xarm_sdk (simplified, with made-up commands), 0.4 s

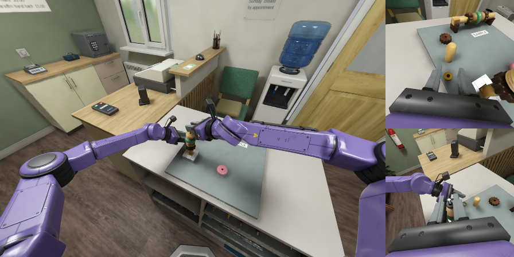R 542 39 235, 60 63 -50, 72 -69 0, 20. L 637 72 66, 42 -70 -57, -86 -51 0, 39. Base. Camera 133 5 607, 73 5 -68, 6 -100 0
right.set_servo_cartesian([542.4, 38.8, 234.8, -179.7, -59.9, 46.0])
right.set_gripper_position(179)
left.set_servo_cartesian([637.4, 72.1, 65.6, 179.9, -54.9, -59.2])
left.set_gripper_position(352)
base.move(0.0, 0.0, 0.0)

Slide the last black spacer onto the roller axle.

right.set_servo_cartesian([542.3, 38.9, 210.5, -179.6, -59.9, 45.9])
right.set_gripper_position(0)
left.set_servo_cartesian([637.5, 72.1, 65.6, 179.9, -54.9, -59.2])
